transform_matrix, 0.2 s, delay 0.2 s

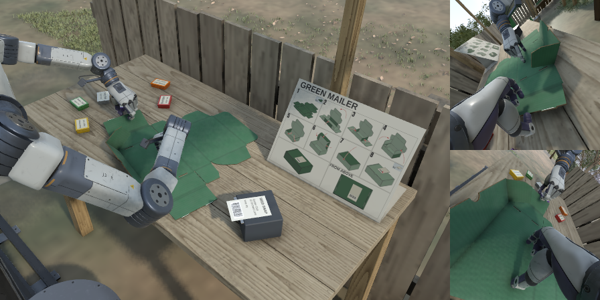R 514 33 15, 2 1 -100, 9 100 1, 59, tips 13 -6 123, 12 92 125, 6 44 73, -10 41 65, -21 39 59. L 510 303 37, 3 -11 -99, -22 97 -11, 22, tips 16 -20 106, 17 -70 107, 6 -43 75, -10 -40 66, -21 -39 59. Base. Camera 28 -958 956, 46 61 -64, 80 -61 -1
right matrix: -0.995 0.095 0.021 0.514 0.095 0.995 0.010 0.033 -0.020 0.012 -1.000 0.015; gripper: 0.059; thumb: 0.013 -0.006 0.123; index: 0.012 0.092 0.125; middle: 0.006 0.044 0.073; ring: -0.010 0.041 0.065; little: -0.021 0.039 0.059
left matrix: -0.975 -0.217 0.034 0.510 -0.220 0.970 -0.107 0.303 -0.010 -0.112 -0.994 0.037; gripper: 0.022; thumb: 0.016 -0.020 0.106; index: 0.017 -0.070 0.107; middle: 0.006 -0.043 0.075; ring: -0.010 -0.040 0.066; little: -0.021 -0.039 0.059
base: 0.000 0.000 0.000

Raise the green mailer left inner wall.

right matrix: -0.996 0.089 -0.001 0.510 0.089 0.996 0.001 0.027 0.001 0.001 -1.000 -0.013; gripper: 0.044; thumb: 0.015 0.000 0.125; index: 0.015 0.093 0.125; middle: 0.006 0.044 0.072; ring: -0.010 0.041 0.064
left matrix: -0.976 -0.218 0.026 0.512 -0.220 0.969 -0.115 0.283 0.000 -0.118 -0.993 0.049; gripper: 0.013; thumb: 0.019 -0.028 0.103; ring: -0.010 -0.040 0.067
